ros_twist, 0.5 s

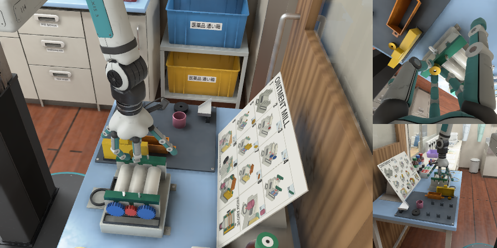R 452 -218 123, -1 0 -100, -20 -98 0, 20, tips 0 -17 147, 100 -33 140, 10 15 147, -11 14 146, -100 -33 140. Base. Camera 617 -831 776, -4 75 -66, 100 8 4

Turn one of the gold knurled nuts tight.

twist: {linear: {x: 0.000, y: 0.000, z: 0.000}, angular: {x: -0.01, y: 0.00, z: -1.96}}
gripper: {position: 0.005}
thumb: {thumb_x: 0.000, thumb_y: 0.000, thumb_z: 0.000}
index: {index_x: 0.000, index_y: 0.000, index_z: 0.000}
middle: {middle_x: 0.003, middle_y: -0.001, middle_z: 0.001}
ring: {ring_x: 0.000, ring_y: 0.000, ring_z: 0.000}
little: {little_x: 0.007, little_y: 0.004, little_z: 0.003}
cmd_vel: {linear: {x: 0.000, y: 0.000}, angular: {z: 0.000}}
